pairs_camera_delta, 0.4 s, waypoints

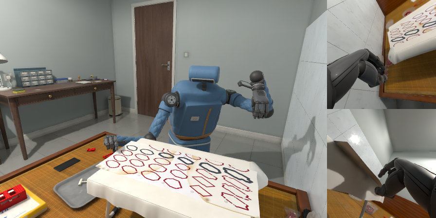R -248 218 920, 34 57 -75, 8 -81 -58, 18, tips 17 23 123, 26 70 125, 6 44 75, -13 41 67. L 496 33 968, -1 96 28, 9 -28 96, 15, tips 17 -31 123, 25 -62 124, 6 -63 124, -14 -63 121. Camera 732, 1 -96 -28

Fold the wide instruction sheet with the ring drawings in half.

R: position x=+10 y=+1 z=-5 rotation rx=-0.8 ry=-0.8 rz=-0.9 grip=+1 thumb thumb_x=+0 thumb_y=-1 thumb_z=+0 index index_x=+0 index_y=+0 index_z=+0 middle middle_x=+0 middle_y=+0 middle_z=+0 ring ring_x=+0 ring_y=+0 ring_z=+0 | L: position x=+0 y=+0 z=+0 grip=+1 thumb thumb_x=+0 thumb_y=+0 thumb_z=+0 index index_x=+0 index_y=+0 index_z=+0 middle middle_x=+0 middle_y=-1 middle_z=+0 ring ring_x=+0 ring_y=-1 ring_z=+0
